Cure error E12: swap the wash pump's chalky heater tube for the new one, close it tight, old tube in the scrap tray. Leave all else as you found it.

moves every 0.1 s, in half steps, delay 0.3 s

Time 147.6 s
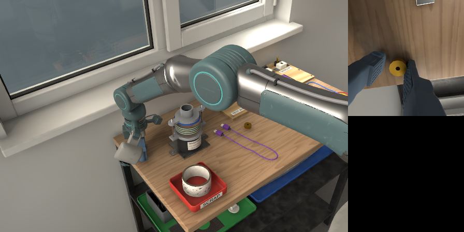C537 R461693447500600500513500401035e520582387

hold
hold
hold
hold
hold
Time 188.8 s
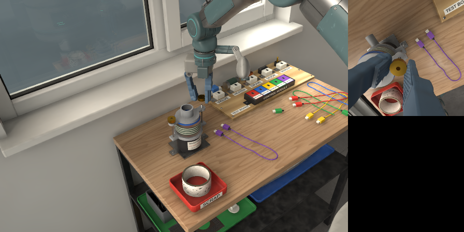C537 R517654468500600500598500478025e552538395

hold
R500500498
R500506500
R500508498
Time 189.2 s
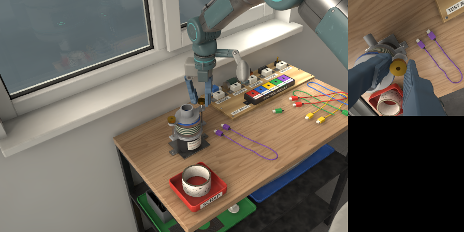C537 R517655468500600500598500478025e552538396

R502506498
hold
hold
hold
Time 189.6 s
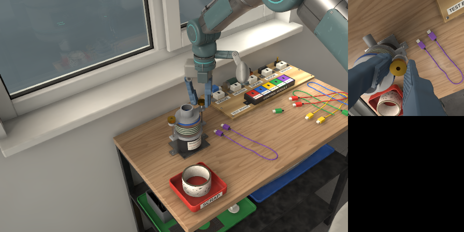C537 R517656468500600500598500478025e552539396

R502500498
R502504498
R502506498
R500504498502504500500
R499500496502526500500
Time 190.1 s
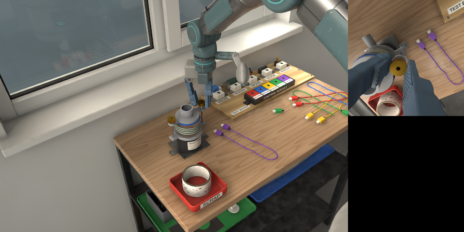C537 R517657468500600500598500478025e552540396

R498498492500556502500
R495498491501588502500
R493498490500610500500
R492498491500620500500
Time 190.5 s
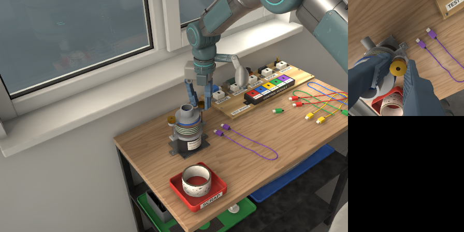C537 R517658467500600500592500460025e552540396

R490498493501622501500
R489498495502624501500
R488498498499624502500
R490498503500624502500
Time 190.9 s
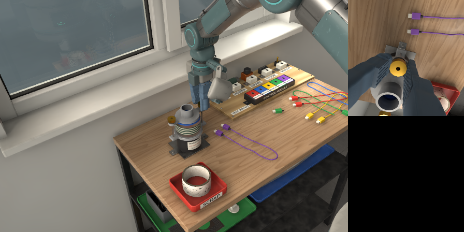C537 R515658466501600500534500406025e551539395

R490498505502624500500
R492498507502624499500
R493498509501624502500
R497498511501624501500
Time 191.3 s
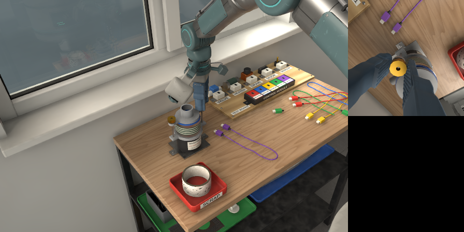C537 R512658466500600500449500414025e549541396

R499498512503624499500
R502498511503622499500
R504498513500622500500
R509498511500624498500
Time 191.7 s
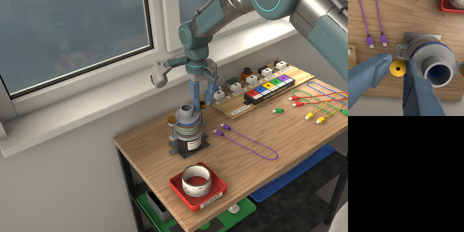C537 R511658468500600500401500485025e549543397

R511498509501624498500
R513498507501624497500
R515498505500622497500
R516498502500622497500
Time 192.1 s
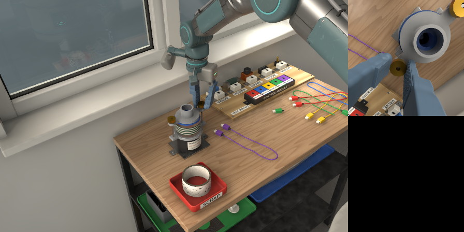C537 R512658471499600500425499567025e550544398

R516498498499624497500
R515498495498624498500
R514498493498620498500
R512498492498600499500
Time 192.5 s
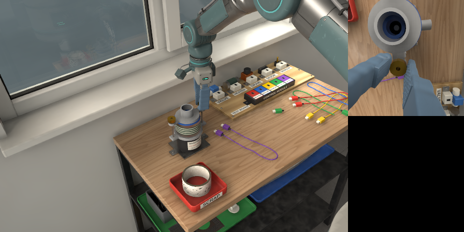C537 R514658472499600501504499600025e551543398

R511498495497576499510
R508498497497544500506
hold
hold
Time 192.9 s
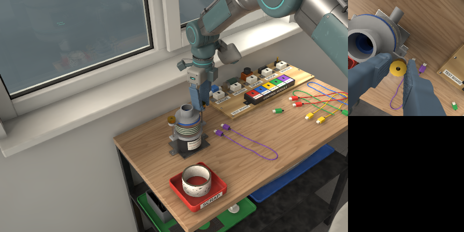C537 R516658471500600501569499573025e552542398

R501498499499494499500
R497498500500472500500
R494498503500446500500
R490496504500414500500
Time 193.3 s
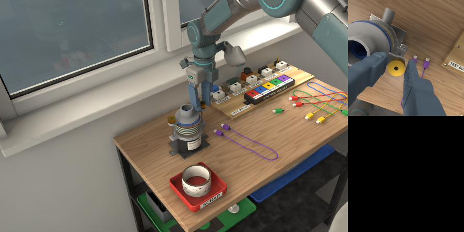C537 R517658471500600500573500568031e552543398

R488496504500392500500
R485496501501380502500
R484498496501378502500
R486498493500378502500
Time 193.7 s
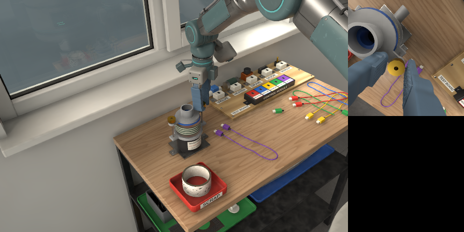C537 R515658472500600500527500596031e551545399

R487496492502378500500
R489496489502378501500
R490496486502378501500
R493498484500380500500
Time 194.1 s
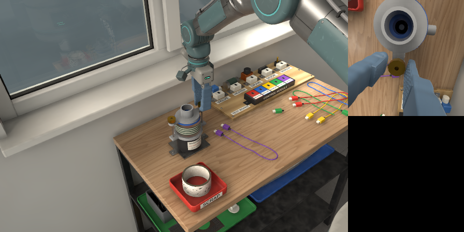C537 R512659472500600500444500583031e549545398

R497498483500380500500
R500496481498378501500
R502496482498378502500
R506498483500378502500
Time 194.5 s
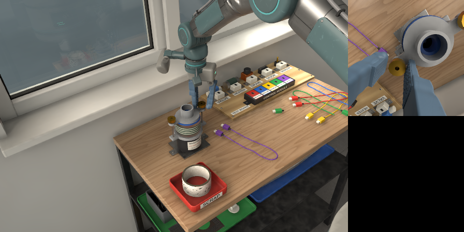C537 R510659469500600501401500511031e548544397

R509498486500378500500
R514496488500378500500
R515496490500380500500
R516498492500380500500
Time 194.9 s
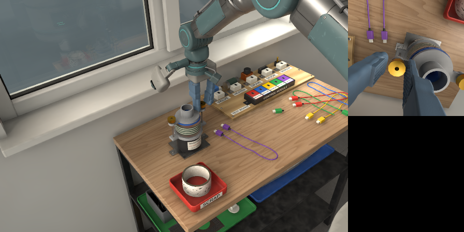C537 R511659466500600500427500431031e549541395

R516498496500378500500
R516498499500378500500
R516496503500378500500
R515496506500380500500
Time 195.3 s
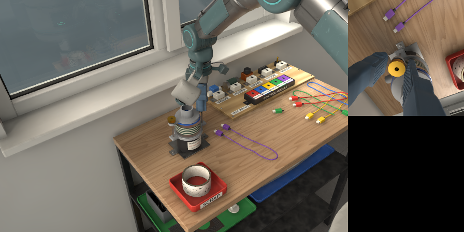C537 R514659465500600500505500400031e550539395

R511496508501382498500
R508498509501400498500
R505498506500424500500
R501498502500458500500
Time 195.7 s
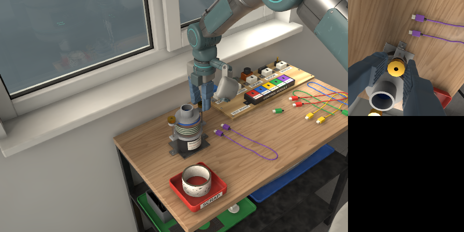C537 R517658466500600500579500438031e552539396

R498498501500484500469
hold
hold
hold
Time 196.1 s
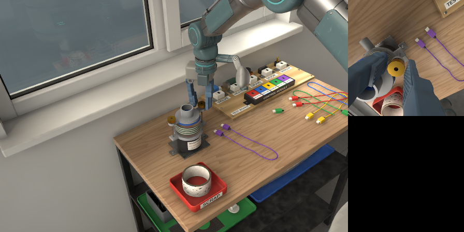C537 R517658468500600500595500470031e552540397

hold
R501496496
hold
hold
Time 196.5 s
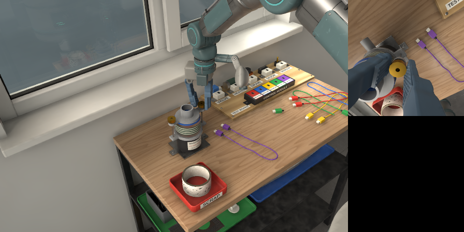C537 R517659468500600500595500470025e552540397

R500496494500528500500
R499496490500558500500
R496496489502588499500
R493496488500608500500
R490496490500620500500
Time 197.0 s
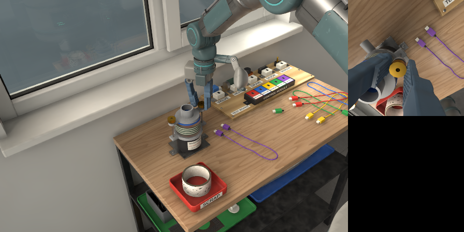C537 R517659467500600500588500452025e552540396

R488496493500620500500
R487496495502620501500
R486496498501622502500
R486496501500622502500
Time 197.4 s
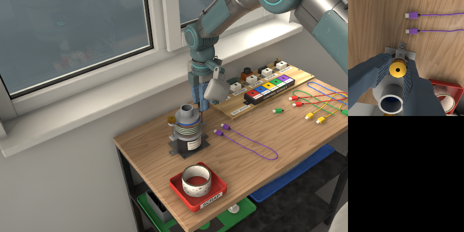C537 R515659466501600500527500404025e550540396

R489496504500622502500
R490496508503622501500
R492496510503622501500
R495496512501620501500
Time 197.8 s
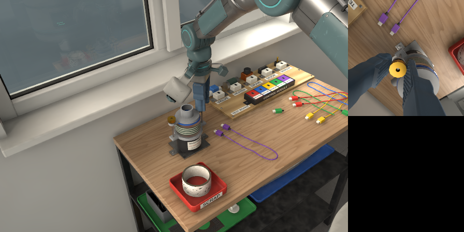C537 R512659466500600499444500417025e549541396

R497496512502620501500
R499496515503622499500
R504496515502622498500
R508496513502620498500
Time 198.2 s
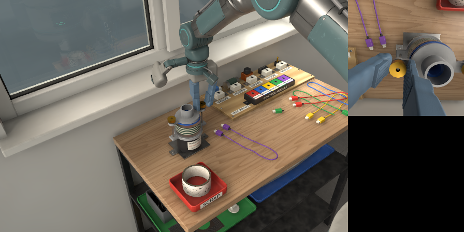C537 R511659468499600500401499489025e549543397

R510496511501620497500
R512496509501622497500
R515496508500622497500
R517496504499622497500
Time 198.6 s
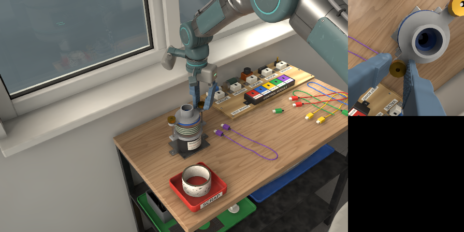C537 R511659471499600500427499568025e549544398

R517496500499620497500
R517496497498620498500
R518496495498618498500
R515496494498600499500
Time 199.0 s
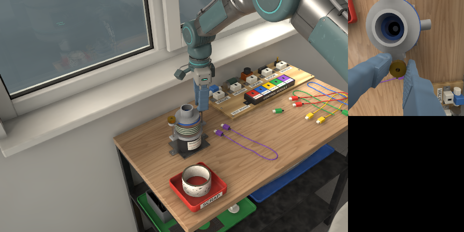C537 R514659472499600501505499600025e551544398

R513496495497576499510
R510496497497542500506
hold
hold
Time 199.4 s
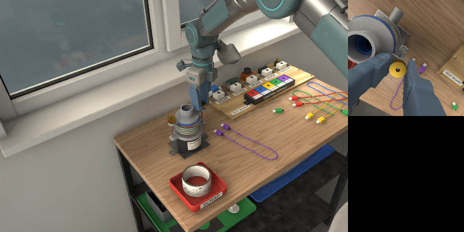C537 R516659471500600501569499572025e551543398

R501498496500500500500
hold
R500498497500496500500
R497498500500472500500
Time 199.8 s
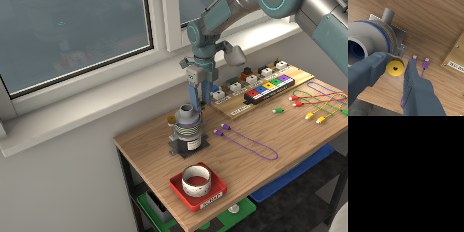C537 R517659471500600500574500567031e552543398

R494498503500444500500
R491496503500414500500
R488498501500392500500
R485496501503382501500
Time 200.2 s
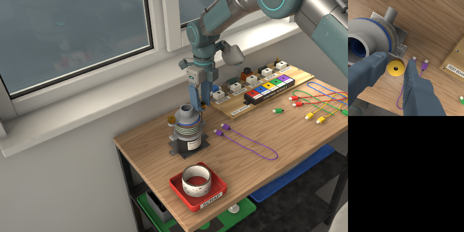C537 R516659472500600501560500580031e552543398

R485496498502378501500
R486496493502378502500
R485498490502378502500
R487498489502378501500
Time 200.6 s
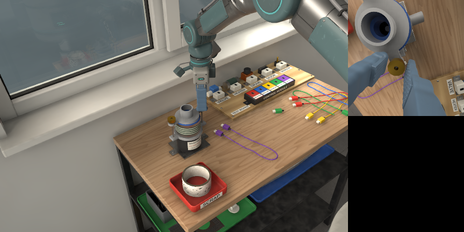C537 R513658472500600501484499599031e550545398

R492498487502378501500
R493496484501380501500
R497496483499380503500
R500496483501378502500
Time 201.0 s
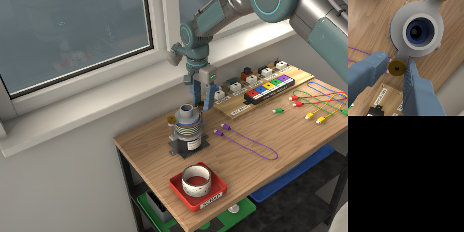C537 R511659471499600501414498551031e549544397

R504498483500378500500
R506496482500378500500
R510498482497378501500
R512498486499380502500
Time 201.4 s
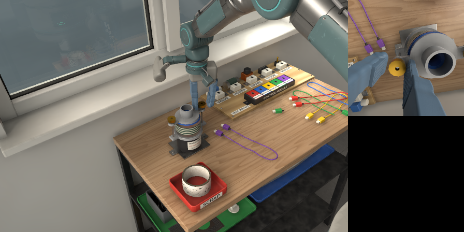C537 R510659468498600500405498468031e549542396

R514496491499380501500
R515496494500378500500
R517496495499378498500
R518498499500378498500
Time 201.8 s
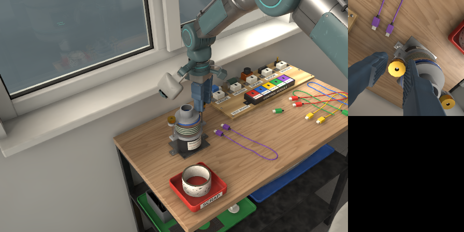C537 R512659465498600498462498407031e550540396

R516498502500378500500
R515498508500378500500
R512496508500382500500
R508496506500400500500
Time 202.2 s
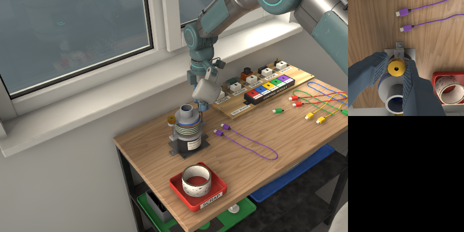C537 R516659465501600498546498411031e551540396

R505498506500426497500
R502498503501458497500
R498498501499484498469
R497496499500498500500
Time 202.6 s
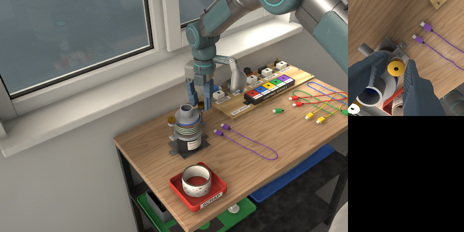C537 R518658467503600499593497463031e551541397

hold
hold
hold
hold
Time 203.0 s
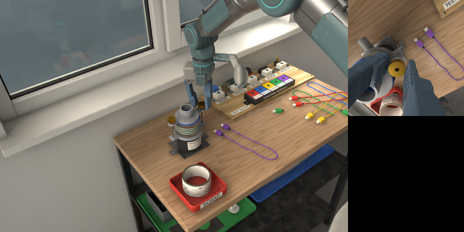C537 R517659468503600499595496470025e551541397

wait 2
R500496494500528500500
R499496490500558500500
R495496489500588500500
R493496488500608500500
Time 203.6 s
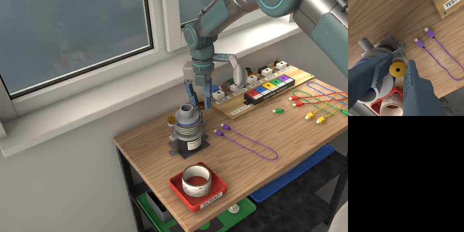C537 R517659468504600499595496469025e551542397

R490496488500620500500
R489496491500622500500
R487496496500620500500
R486496499500620500500
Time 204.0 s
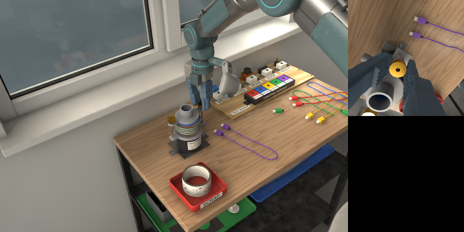C537 R516659466502600497556496417025e551541396

R486496502500622500500
R487496505500622500500
R488496507501622502500
R490496510503622500500
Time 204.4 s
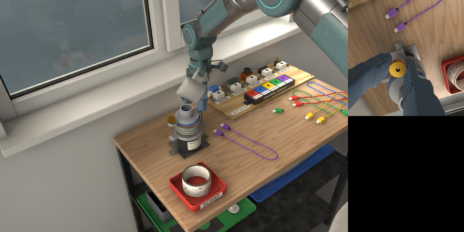C537 R513659465499600496474496404025e550542396

R494496513503622500500
R497496514502620501500
R500496515502620501500
R503496514502622500500
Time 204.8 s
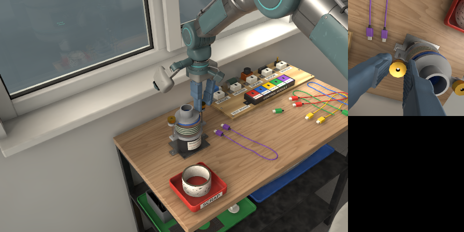C537 R511659467497600498409496458025e550542397

R508496513502622500500
R511496513501622497500
R514496510501620497500
R516496507501620499500
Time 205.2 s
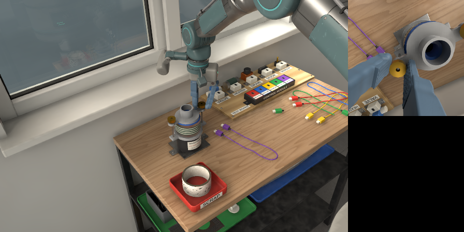C537 R511659470496600501409496542025e550542397

R517496504501622498500
R517496500501622498500
R518496499500622498500
R518496495500618498500
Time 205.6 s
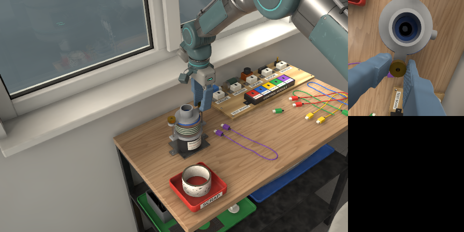C537 R513659472498600504473496596025e550542397

R515496493499600498500
R513496495499576498510
R510496497499542498506
hold
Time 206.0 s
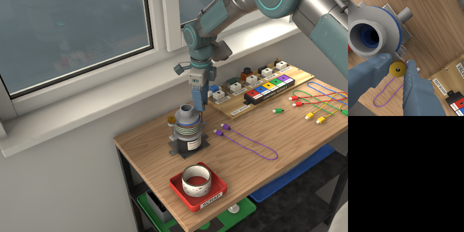C537 R515659472501600504554496584025e551542397

hold
hold
hold
R500498497500496500500
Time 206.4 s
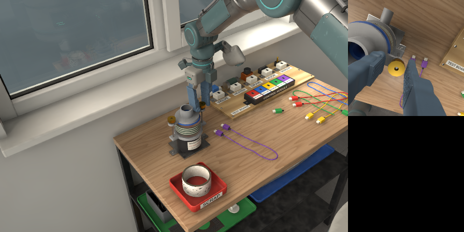C537 R517658471502600503574496567031e551542397

R498498499499474502500
R496498502497446503500
R490498504497414503500
R487496503498392501500
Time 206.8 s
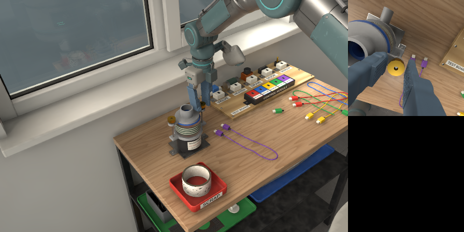C537 R517659471503600503572496569031e551542397

R485496501503380501500
R485496498507378502500
R486496495506378502500
R485496490504378503500
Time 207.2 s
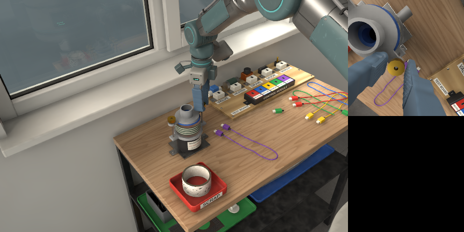C537 R515659472500600502517498599031e551544398

R487498489501378503500
R490498486501378503500
R494496483501380501500
R495496482501380502500
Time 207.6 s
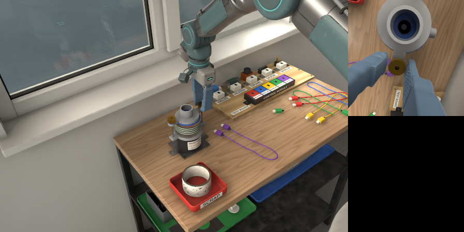C537 R511659471497600504435495576031e550543397

R500496483501378502500
R503498481498378502500
R509498483498378500500
R511498484500378500500
